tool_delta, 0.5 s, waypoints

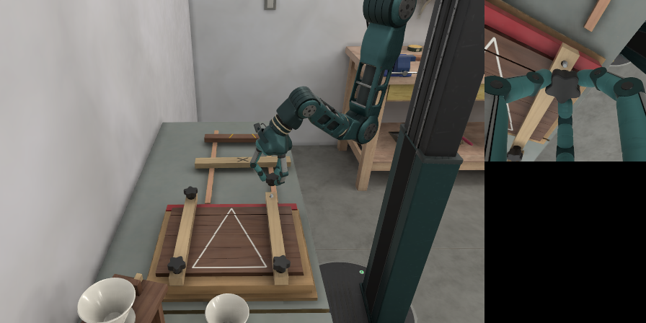R 85 588 886, 0 100 1, 100 0 -3, 31, tips 0 -25 152, 20 11 152, -21 12 152. Base. Camera 739, 0 52 86, 100 1 0

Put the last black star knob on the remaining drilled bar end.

R501499519500500467485t500515493i486486492m514487493 B500500500
